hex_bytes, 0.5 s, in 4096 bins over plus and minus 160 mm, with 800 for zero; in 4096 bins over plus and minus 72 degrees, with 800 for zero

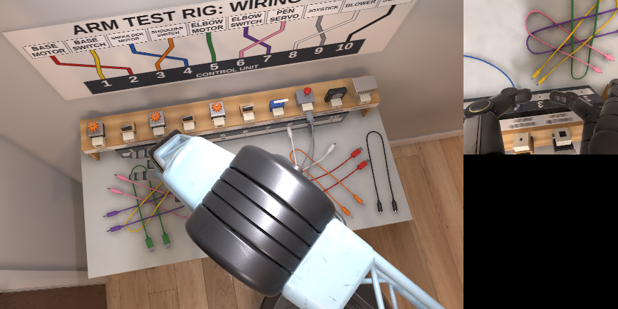R -149 1050 292, -10 98 18, -99 -9 -5, 31, tips 0 -28 158, 30 124 157, 0 26 160, -30 122 159. Base. Camera 1157, 0 96 30, 100 0 0

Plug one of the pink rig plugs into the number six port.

8907C2ADB7FB7F980BCCB800800800800800800800800800800800800800800800
